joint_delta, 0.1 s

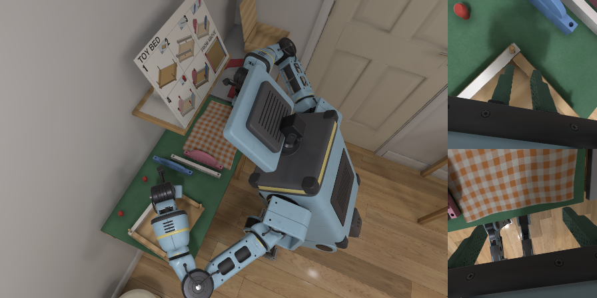R joints 152 44 -84 121 118 -100 81, 398 -169 966, 0 0 -100, 0 -100 0, 110. L joints 124 65 -76 112 100 -78 -15, 520 261 866, 18 -37 -91, -89 -46 1, 25. Torso joints 256. Base. Camera 206 596 1965, 15 -48 -86, -91 -40 6

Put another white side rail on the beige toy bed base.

R494501496504495505500500 L521470471548455490669500 T505 B500500500
